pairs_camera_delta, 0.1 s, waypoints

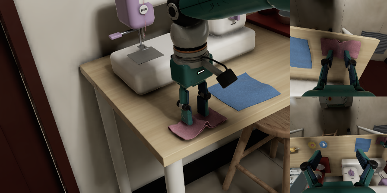R 414 -229 664, 13 83 54, -87 36 -33, 96. L 106 34 731, 14 83 54, -82 40 -41, 32. Camera 1214, -13 -83 -54

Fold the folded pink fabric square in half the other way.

R: position x=+0 y=+0 z=+0 | L: position x=+1 y=+6 z=+5 rotation rx=+0.1 ry=-0.3 rz=+0.0
